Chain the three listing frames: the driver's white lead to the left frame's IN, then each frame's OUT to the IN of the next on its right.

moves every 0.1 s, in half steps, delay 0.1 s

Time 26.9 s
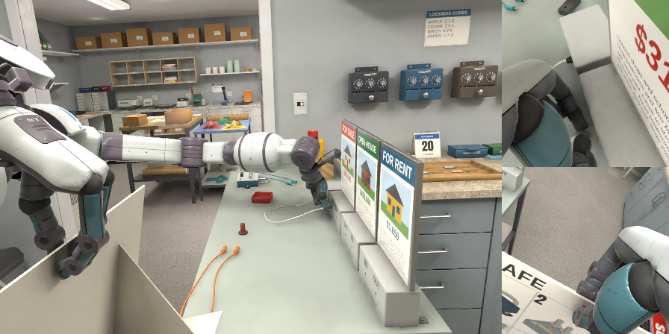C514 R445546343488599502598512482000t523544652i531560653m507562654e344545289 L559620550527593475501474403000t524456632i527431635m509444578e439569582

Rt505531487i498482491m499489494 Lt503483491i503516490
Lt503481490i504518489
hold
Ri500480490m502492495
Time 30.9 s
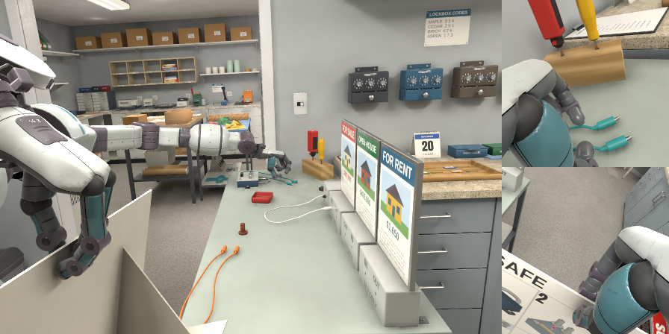C514 R445546343488599502598512482000t523544652i529561654m507562653e344545289 L531619663533594490428518433012t524465634i526419635m509446593e382557627

hold
L507506487500498498500
L517514475500496498500
Rt504530487 L523528465500496498500
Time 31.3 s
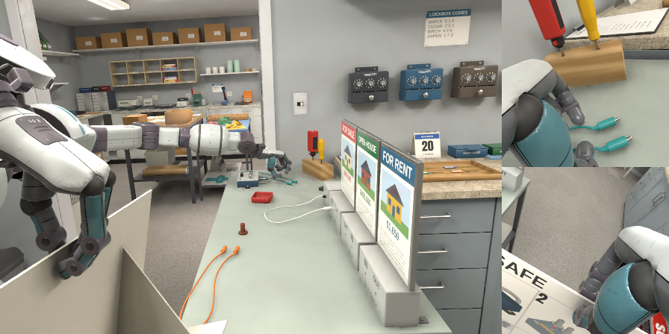C514 R445546343488599502598512482000t523544652i529561654m507562653e344545289 L532619662534594490429519432012t524465634i526419635m509446593e382557627

L523536467500496498500
L516538477
L507528489
L499514496
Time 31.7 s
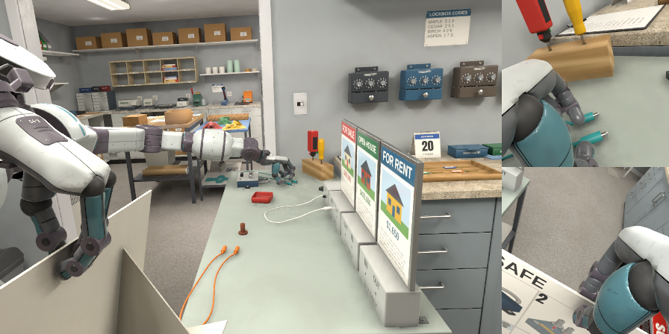C514 R445546343488599502598512482000t522544652i529561654m507562653e344545289 L536625656535593492431520430012t524465634i526419635m509446593e386560625

L493504496
L491500494498500501500
L491500494
L493502494495500505500
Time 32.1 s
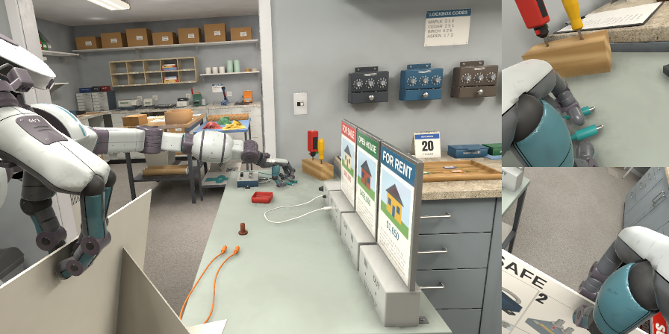C514 R445546343488599502598512482000t522544652i529561654m507562653e344545289 L535627655535593491431519430012t524465634i526419635m509446593e385561626

L493504494491500510500
L495504495483500516500
L495506497480500522500
L499506498483500516500
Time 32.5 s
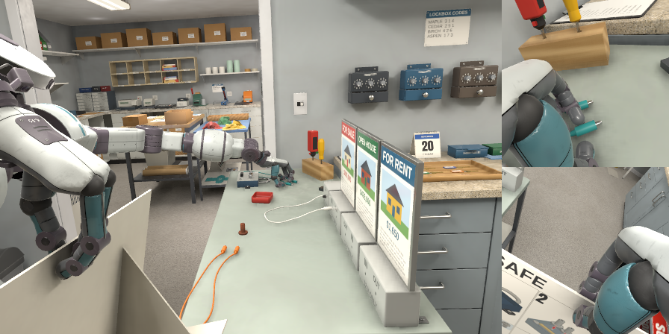C514 R445546343488599502598512482000t522544652i529561654m507562653e344545289 L534628654529594485430511429012t524464633i526418635m509446593e386560625

L500506498
hold
hold
hold
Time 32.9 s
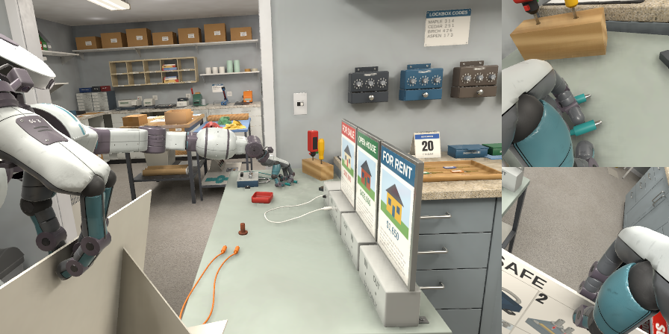C514 R445546343488599502598512482000t522544652i529561654m507562653e344545289 L533629653522595478430500429012t524464633i526418635m509446593e390561624

L500502500t500501500
Lt500502500
Lt500498500i500503500
Lt500497501i500504501
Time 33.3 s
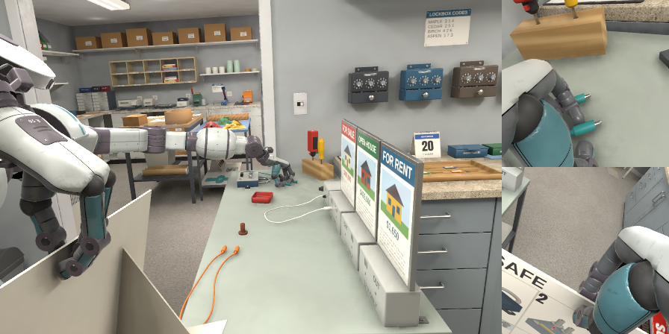C514 R445546343488599502598512482000t522544652i529561654m507562653e344545289 L533629653522595478430500429012t524464633i526418635m509446593e390561624

Li500504501
Lt500497500i501505500
Lt500498500i501506500
Li501506500
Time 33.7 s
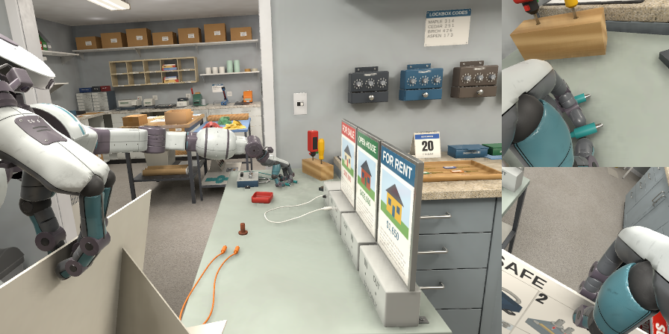C514 R445546343488599502598512482000t522544652i529561654m507562653e344545289 L533629653522595478430500429007t524461633i526423636m509446593e390561624

Lt500498500i501505500
Lt500497501i501505500
Lt499497501i500505500
Lt500498499i500503498
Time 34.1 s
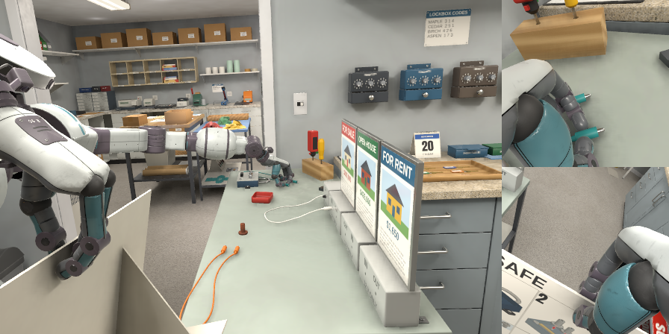C514 R445546343488599502598512482000t522544652i529561654m507562653e344545289 L533629653522595478430500429001t525459633i528429636m509446593e390561624

Lt501490495i502510494m500500497
Lt502483490i504516488m500501496
Lt503481489i504518488
Lt502483492i503516491m500500496
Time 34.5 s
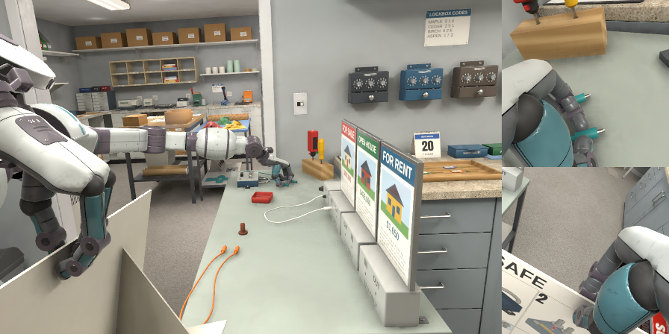C514 R445546343488599502598512482000t522544652i529561654m507562653e344545289 L533629653522595478430500429000t525457632i528432635m509446590e390561624

Lt501488495i502512494m500500496
L500498500t501491497i502508497m500500496
L499484496500498500500m500500496
L500468485498494501500t501491496m500500496
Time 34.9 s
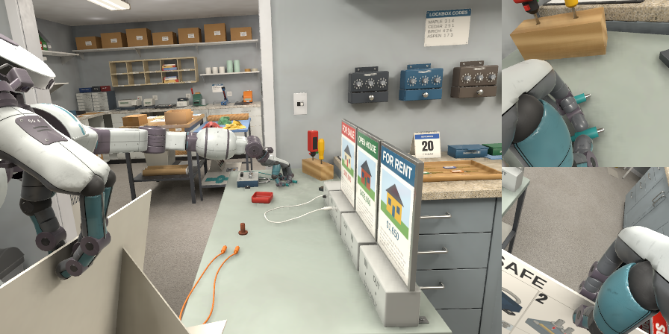C514 R445546343488599502598512482000t522544652i529561654m507562653e344545289 L533629653522595478430500429000t524457633i527432635m509446586e390561624

L502446461498488501500
Rm499491496 L505438433498486501500i501509495m500500496
L507438409498486501500t501490495i500510494m500499497
L506446396497486503500t502488494i501512493
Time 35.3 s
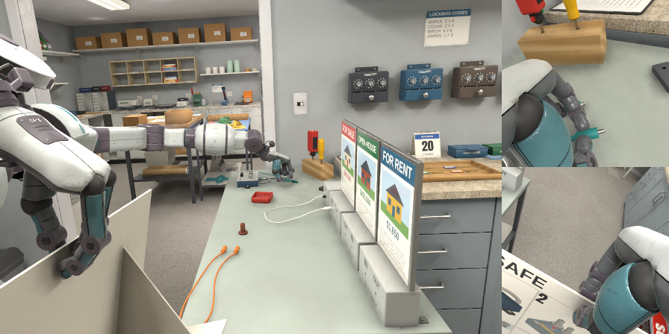C514 R445546343488599502598512482000t522544652i529561654m507562653e344545289 L533620646523595479435499424000t524457633i529432635m509446581e388558625

Rm501494497 L507456390497486503500t502486493i502513492m500498499e511488497
L508462388497486503500t502484492i503515491e520490493
L508466387497486503500t503482491i504517490e525492490
L509466385498486501500t503480489i504519488
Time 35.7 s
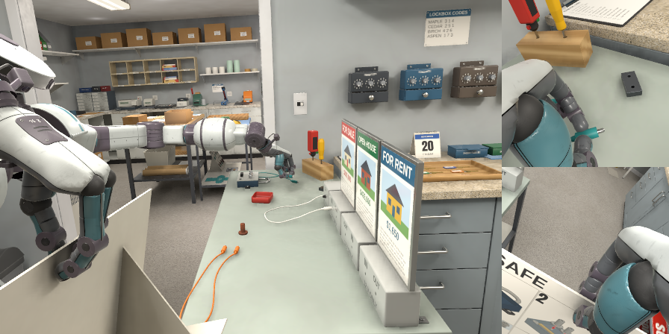C514 R445546343488599502598512482000t522544652i529561654m506562654e344545289 L534610625525595480443497418000t524457633i527432635m509444579e390556625

Rt504530487m500492496 L509468383496486501500
L507472384495486503500
L509478383495484503500
Rm501494497 L509480383495484503500e560506468
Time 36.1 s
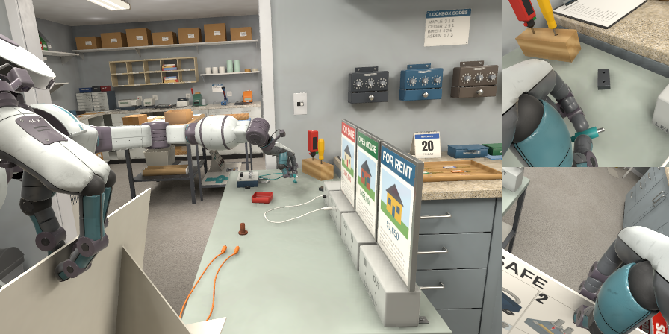C514 R445546343488599502598512482000t522544652i529561654m505562654e344545289 L536604602526594480452495413000t524457633i528432635m509444579e396556621

L510488381495484505500e563508462
L510492381495482505500e569506458
L510506379493480504500e573514450
L512514381493480504500e572518446
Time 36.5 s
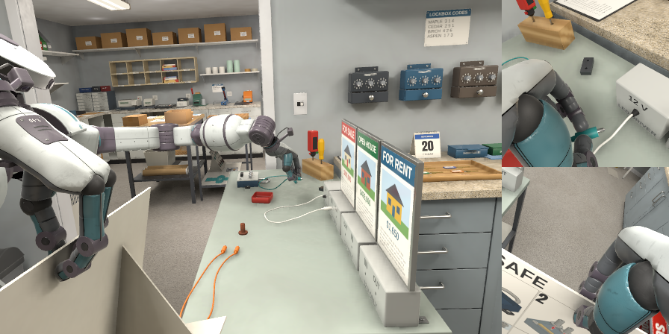C514 R445546343488599502598512482000t522544652i529561654m505562654e344545289 L537600579528594480463491408000t524457633i528432635m509444579e408558614

L513526384490478506500e571524442
L512536388490478506500e570528437
L513548392488478505500e564532436
L514552398488478505500e558534434
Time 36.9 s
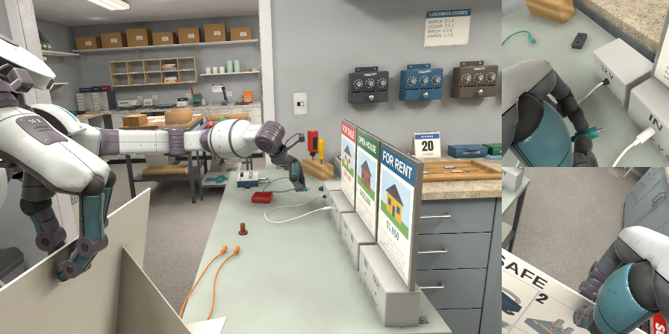C514 R445546343488599502598512482000t522544652i529561654m505562654e344545289 L539605555528593478478485404000t524457633i528432635m509444579e422563603

L511554408488478505500t503482490i503517490e551534437
L508550420491480504500t503480489i504518489
L507538440493486502500
Rt503529487 L506526460496492501500
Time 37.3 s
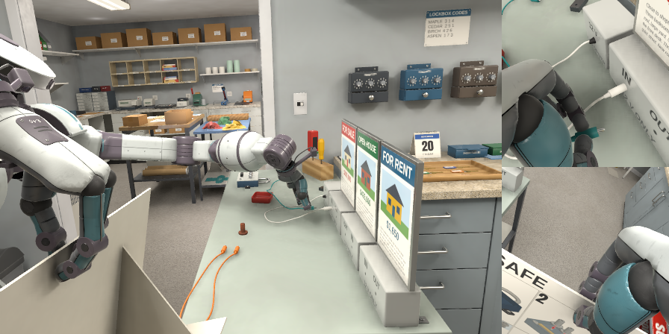C514 R445546343488599502598512482000t522544652i529561654m505562654e344545289 L542615536529593476493477403000t525457633i528432635m509444579e432570591

L503512480496496501500t502483491i503515491m500500499
L500504494498498500500t502487494i502512494m500500498
Lt501491496i501508496
hold
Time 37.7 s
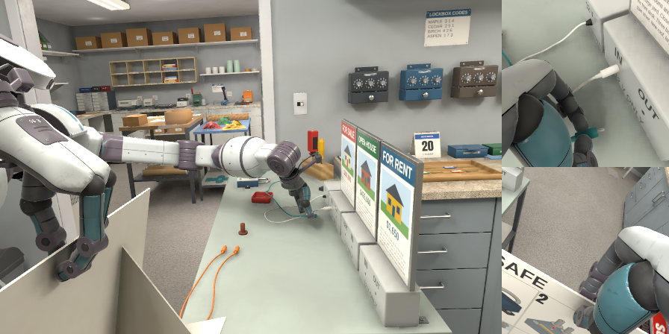C514 R445546343488599502598512482000t522544652i529561654m505562654e344545289 L543619531530592474497474403000t524457633i527432635m509444578e435572586

Lm500500501
L506502500500498502500
L521504499499496504500
L537506499501494504500
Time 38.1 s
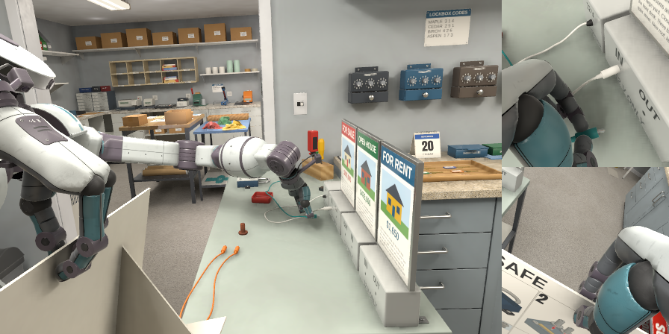C514 R445546343488599502598512482000t522544652i529561654m505562654e344545289 L543619531530592475498474403000t524457633i527432636m509444578e435572586

L549506500501492504500e533490459
L552504499t502490495i502509495
L548500500t502487494i502511494
L535500501500498500500t503485492i503513492
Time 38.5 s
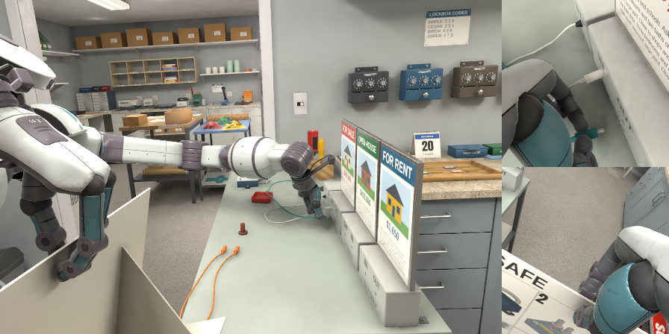C514 R445546343488599502598512482000t522544652i529561654m505562654e344545289 L552620530528593476503474403000t524457633i527432636m509444578e441571578

Rt503529488m502493496 L525500500t503483491i503515491
L515498500
Lt502488494i499511494
Rm501491495 L504498499t503486492i501513492
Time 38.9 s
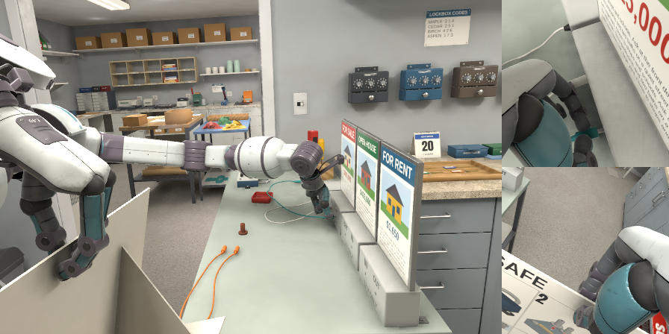C514 R445546343488599502598512482000t522544652i529561654m506562654e344545289 L557620531527593476504474404000t524457633i529432635m509444578e444571574

Lt503484491i502515491
Lt503482490i502517490
Lt503480489i500519488
hold
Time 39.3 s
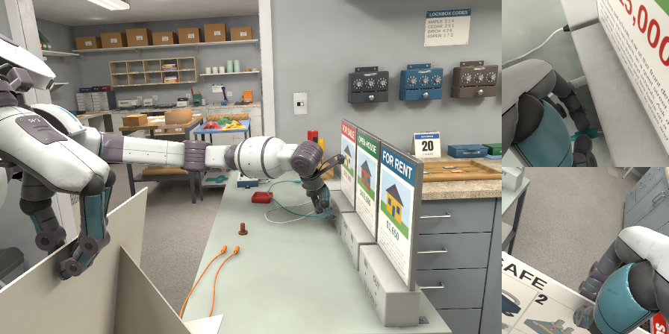C514 R445546343488599502598512482000t522544652i529561654m507562654e344545289 L557620531528593476504474404000t524456633i528432635m509444578e444571574

Lt505480489
hold
hold
L505498497
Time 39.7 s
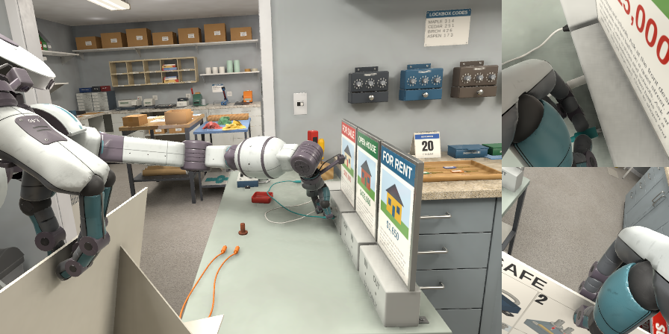C514 R445546343488599502598512482000t522544652i529561654m507562654e344545289 L557620530528593476504474404000t524456633i528432635m509444578e444571574

L511498497
L512498495
L512498495
L510498494
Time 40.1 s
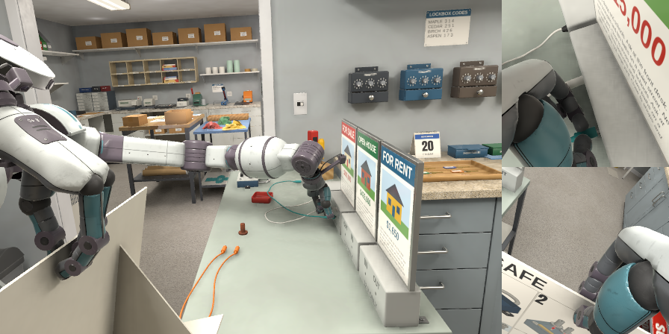C514 R445546343488599502598512482000t522544652i529561654m507562654e344545289 L558620530528593476504474404000t524456633i528431636m509444578e444570573

Rm500490495 L510498494
L510498494
L512498495
hold
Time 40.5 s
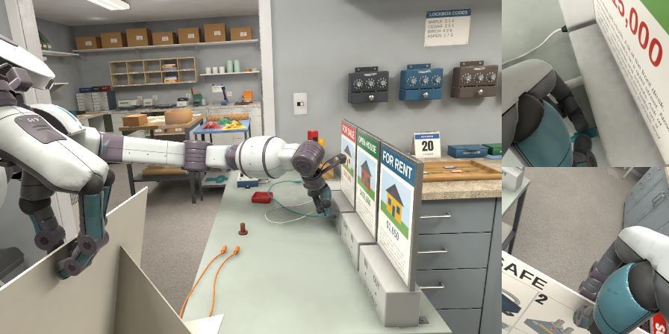C514 R445546343488599502598512482000t522544652i529561654m507562654e344545289 L559620530528593476504474404000t524456633i528431636m509444578e445570572

hold
L508498494
L510498494
hold
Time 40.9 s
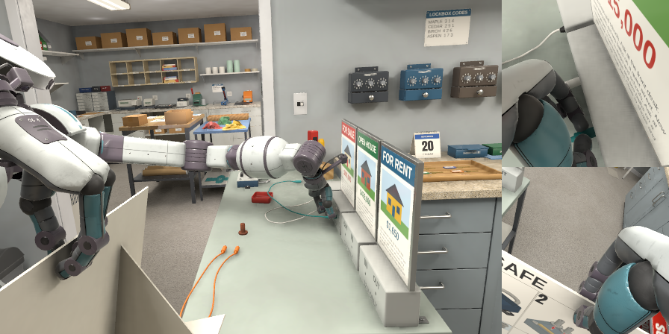C514 R445546343488599502598512482000t522544652i529561654m507562654e344545289 L559620530528593476504474404000t524456633i528431636m509444578e445570572

hold
L498502500
L494500500
L494500499
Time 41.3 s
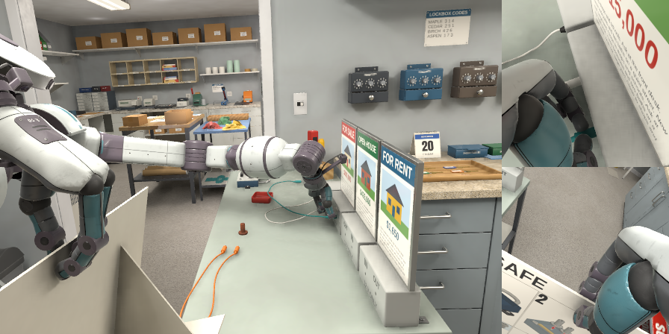C514 R445546343488599502598512482000t522544652i529561654m507562654e344545289 L559620530528593476504474404000t525456633i528432636m509444578e445570572

Lt503482490i503517490
Lt503480488i503519488
hold
hold
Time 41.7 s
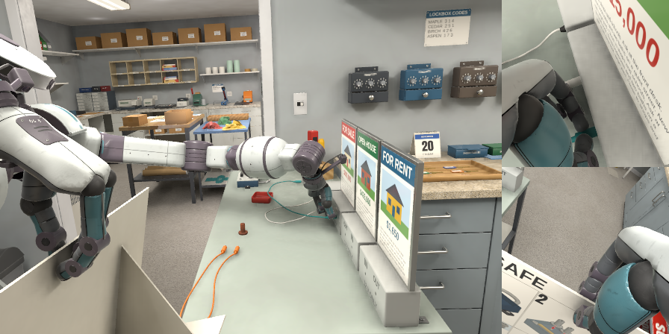C514 R445546343488599502598512482000t522544652i529561654m507562654e344545289 L559620530528593476504474404000t525456633i528431636m509444578e445571572

Lt501490495i501510495
L498496500t499500500i499500500
L496496499t500501500
L496494501i500499500
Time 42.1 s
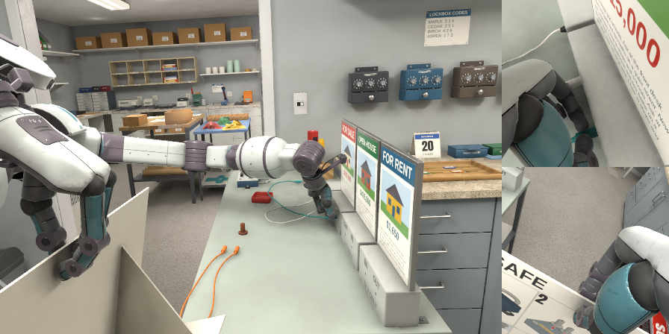C514 R445546343488599502598512482000t522544652i529561654m507562654e344545289 L559620530528593476504474404000t525457633i528430636m509444578e445571572

L496494501502502500500t500501499
L495492503i500499499
L494486507500504498500t500505500i499495499m500500501
L490474514500504498500t499508501i498489499m500501506
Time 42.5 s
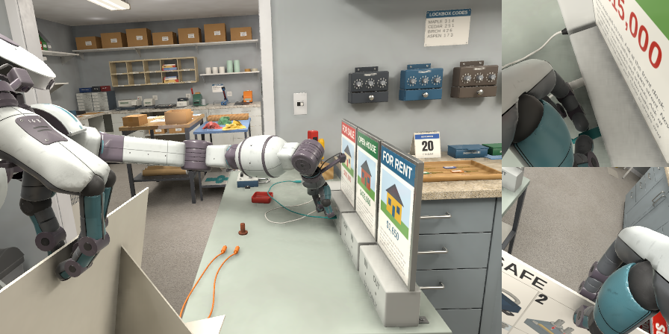C514 R445546343488599502598512482000t522544652i529561654m507562654e344545289 L558619530527593476503475403001t525458632i528429636m509444578e444570573

L480458538502510499500t499508501m500503509
L472446561504514499500t499504500m500502509
L470448587505516497500t499500500m500500508e454470577
L471454598505516497500t500499500m500499506e447470579
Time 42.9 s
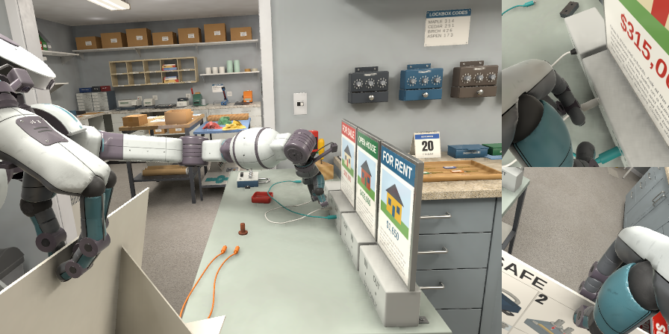C514 R445546343488599502598512482000t522544652i529561654m507562654e344545289 L554610539527593477495477403013t524466633i526419635m509446587e440567581

L471464606502516499500e441474578
L475470607502516499500e438480573
L476474610503516497500m500500501e437482569
L476478610505516497500e437484562
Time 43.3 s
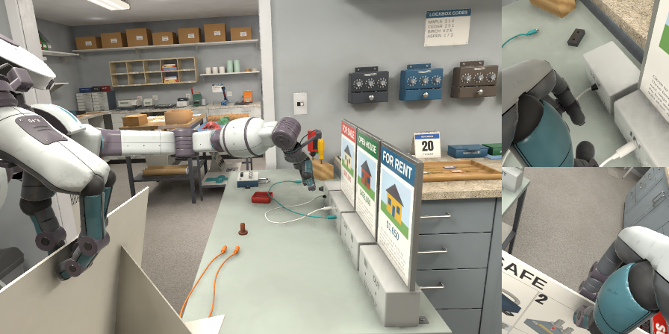C514 R445546343488599502598512482000t522544652i529561654m507562654e344545289 L549603560526594476484480403013t524465633i526419635m509446592e429562596

L478478612505516497500e436484558
L480480612503516497500e437482554
L480484612503518497500e438486550
L481484613503518497500e441484545
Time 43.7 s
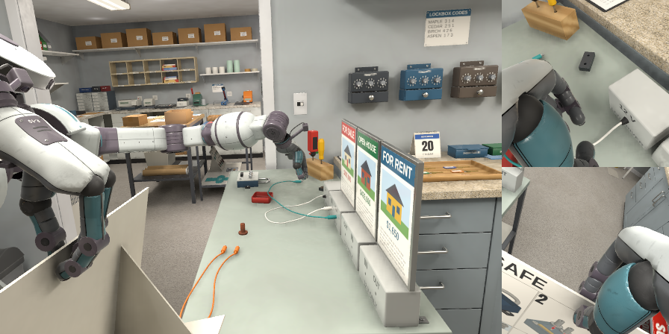C514 R445546343488599502598512482000t522544652i529561654m507562654e344545289 L544599583525594476472483405012t524465633i526419635m509446593e417559608

L484486611505518497500e447486538
L485488614505516495500e450484535
L486492612505516495500
L485498614505518497500
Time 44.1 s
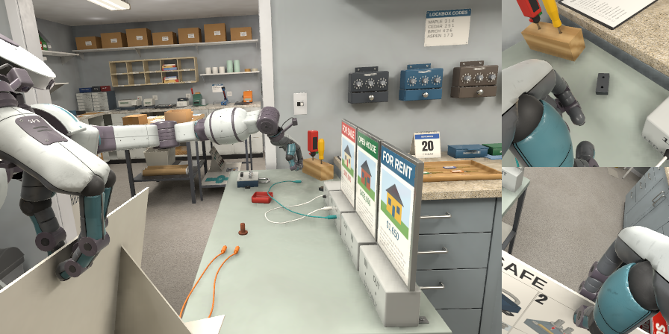C514 R445546343488599502598512482000t522544652i529561654m507562654e344545289 L541596605523594476460486409012t524465633i526419635m509446593e406556616

L488504612505518497500
L489510615505518495500
L490520613505518495500
L490530611507518496500e479502511
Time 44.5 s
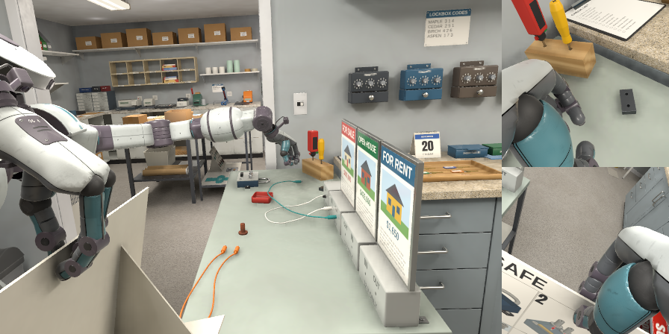C514 R445546343488599502598512482000t522544652i529561654m507562654e344545289 L539597628522595476448490415012t524465633i526419635m509446593e398555621

L494540606507516496500e486502507
L497548602506516493500e495508503
L495556600505516495500e499514498
L496560596505514495500
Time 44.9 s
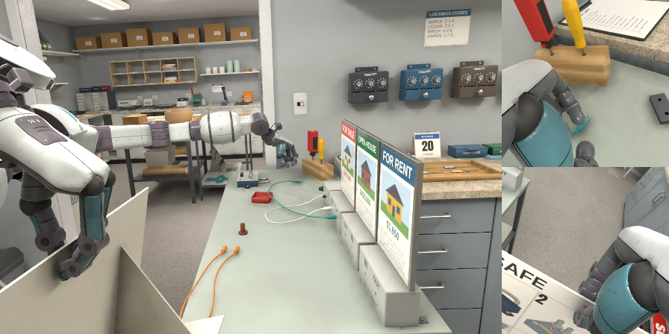C514 R445546343488599502598512482000t522544652i529561654m507562654e344545289 L538605649521595477438495422012t524465633i526419635m509446593e395556622

L497560586505512495500
L500556572505510495500
L501544554505508495500
L499532537505506497500
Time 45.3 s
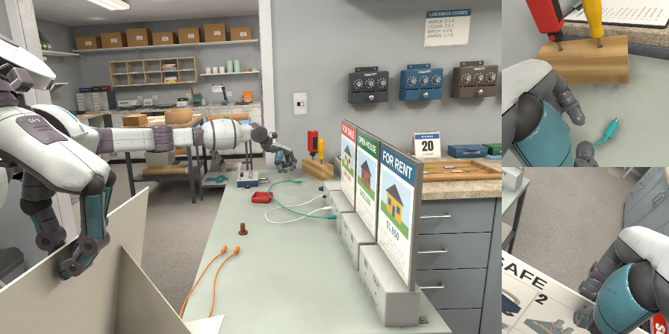C514 R445546343488599502598512482000t522544652i529561654m507562654e344545289 L537617666521595478431499428012t524465633i526419635m509446593e399560620

L499516518
hold
hold
hold
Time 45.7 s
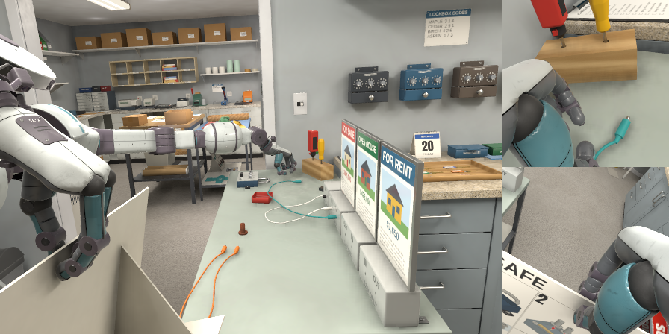C514 R445546343488599502598512482000t522544652i529561654m507562654e344545289 L537619670522595479429501429012t524465633i526419635m509446593e401562618

L504500499498492500500
L507502496498484500500
L512502493498476500500
L515504489498468501500
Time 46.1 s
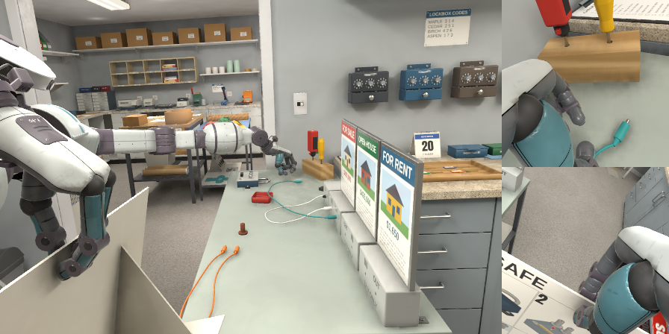C514 R445546343488599502598512482000t522544652i529561654m507562654e344545289 L538620669524595480435500424012t524465633i526419635m509446593e401562618

Rm500490494 L518504486498464501500
L520506485500464502500
L521508483502464500500e527496484
Rm501492496 L522510479502464500500
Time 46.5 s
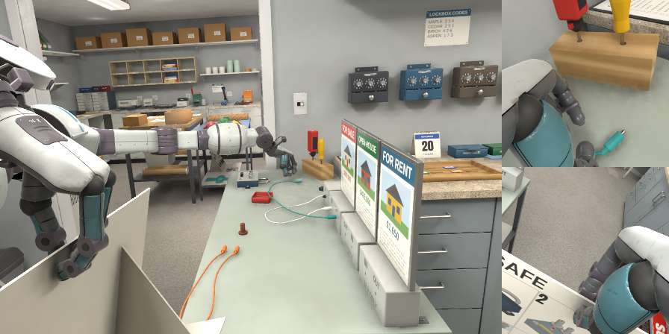C514 R445546343488599502598512482000t522544652i529561654m505561653e344545289 L542621667528595484455498411012t524465633i526419635m509446593e404562616

L521512474502462500500
L521516474501464502500
L518520480502466500500
L514526485502472500500
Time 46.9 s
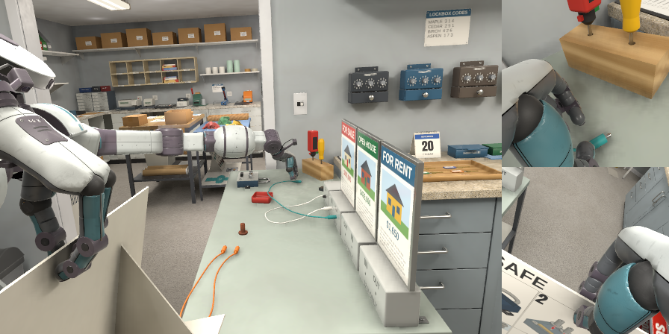C514 R445546343488599502598512482000t522544652i529561654m505562654e344545289 L546623663531595492479499402012t524465633i526419635m509446593e411563612

L507528489501478502500
L501522494501486502500
L500514498
L500510502
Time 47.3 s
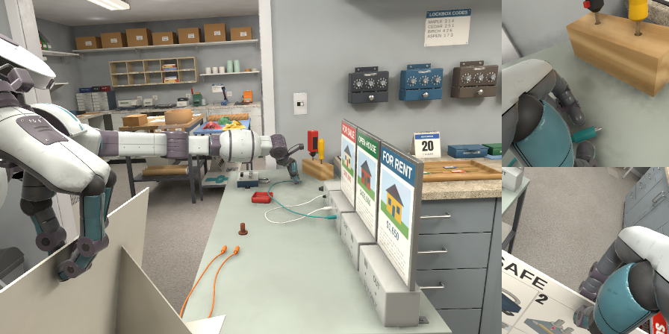C514 R445546343488599502598512482000t521544652i529561654m505562654e344545289 L548628661531595498493500400012t524465633i526419635m509446593e416565607

hold
hold
hold
L500504500500498500500
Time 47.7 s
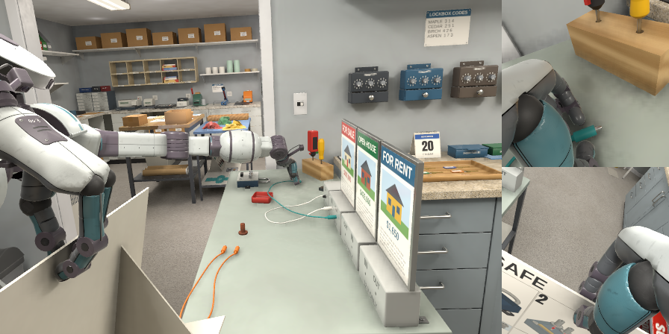C514 R445546343488599502598512482000t521544652i529561654m505562654e344545289 L548628661531595498493500400012t524465633i526419635m509446593e417565606

L500506500
L500506500500500500500
hold
Lt499501501
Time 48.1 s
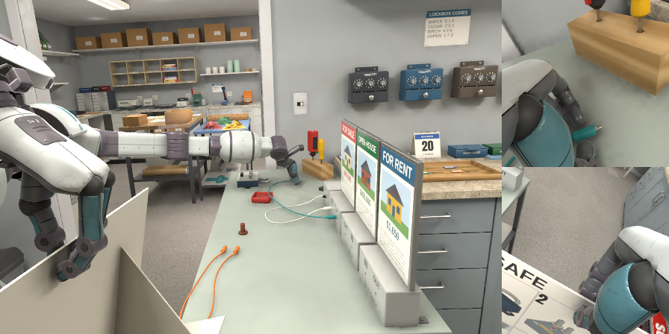C514 R445546343488599502598512482000t521544652i529561654m505562654e344545289 L548629661531595498493500400012t525464633i526419635m509446593e417565606

hold
hold
Lt499498500i500503500
L500504500t499496500i500505500
